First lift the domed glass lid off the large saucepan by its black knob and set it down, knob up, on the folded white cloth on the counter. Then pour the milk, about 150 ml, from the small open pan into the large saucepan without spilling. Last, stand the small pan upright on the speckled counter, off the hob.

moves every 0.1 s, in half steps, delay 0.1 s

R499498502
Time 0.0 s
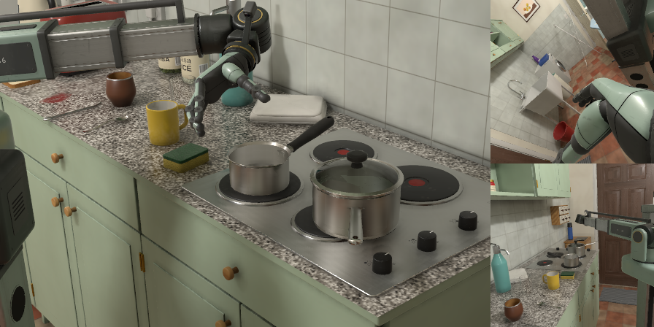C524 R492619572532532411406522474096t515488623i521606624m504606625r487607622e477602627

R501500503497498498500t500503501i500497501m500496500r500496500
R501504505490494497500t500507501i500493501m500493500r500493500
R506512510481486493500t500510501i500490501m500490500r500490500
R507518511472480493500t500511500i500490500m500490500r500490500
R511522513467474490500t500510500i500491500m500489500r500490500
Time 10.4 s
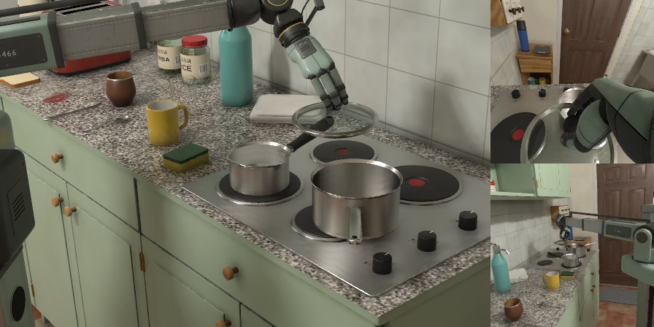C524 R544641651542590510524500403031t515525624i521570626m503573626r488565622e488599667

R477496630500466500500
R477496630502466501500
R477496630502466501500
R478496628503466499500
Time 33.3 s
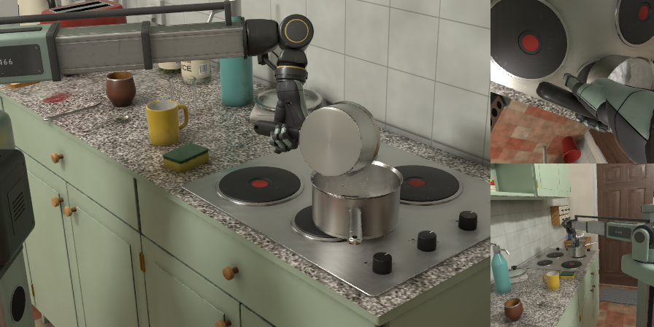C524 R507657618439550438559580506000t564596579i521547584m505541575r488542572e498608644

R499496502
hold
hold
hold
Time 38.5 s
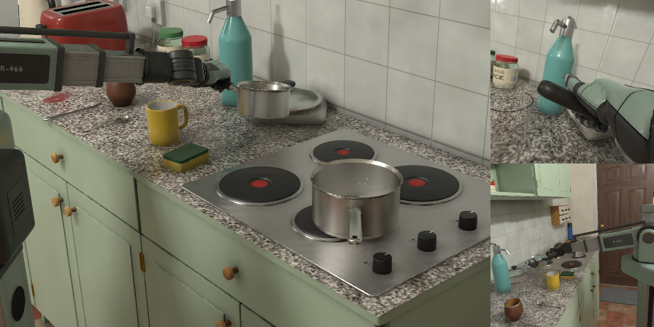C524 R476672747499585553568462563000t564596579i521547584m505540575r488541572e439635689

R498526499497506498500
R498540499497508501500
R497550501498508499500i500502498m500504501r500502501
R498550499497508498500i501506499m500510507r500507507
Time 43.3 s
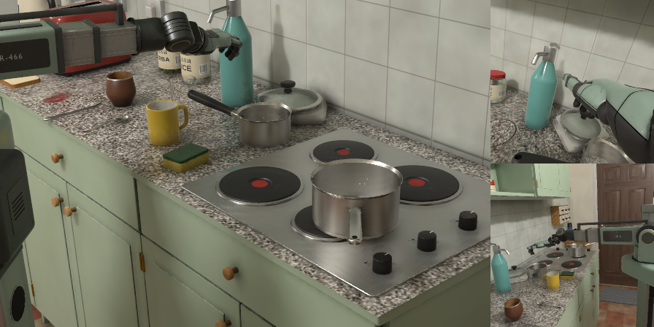C524 R479650739502586551572463558000t564596580i523581605m505584611r487578606e438616684

hold
hold
hold
hold
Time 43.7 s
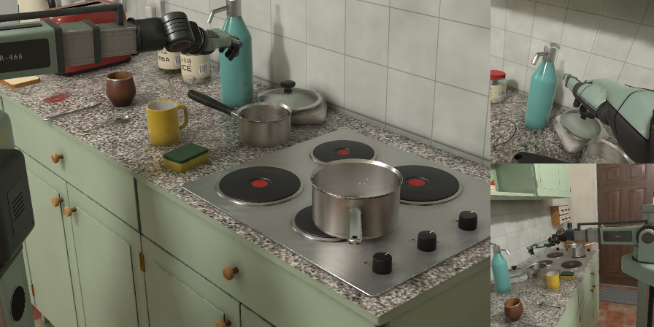C524 R479650739502586551572463558000t564596580i523581605m505584611r487578606e438616684

hold
hold
hold
hold
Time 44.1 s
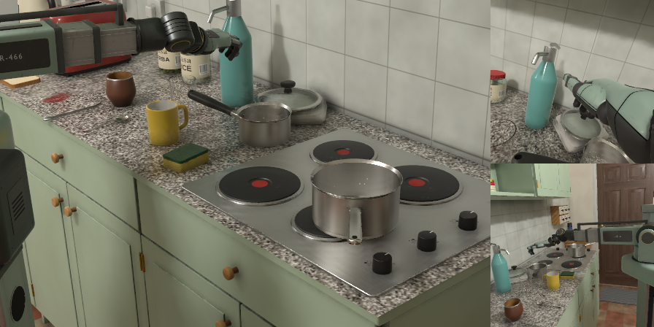C524 R479650739502586551572463558000t564596580i523581605m505584611r487578606e438616684

hold
hold
hold
hold
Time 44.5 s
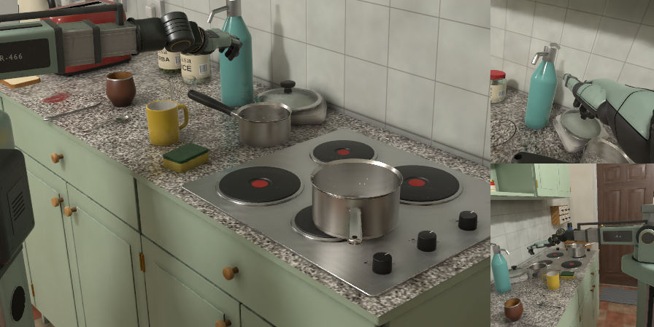C524 R479650739502586551572463558000t564596580i523581605m505584611r487578606e438616684

done
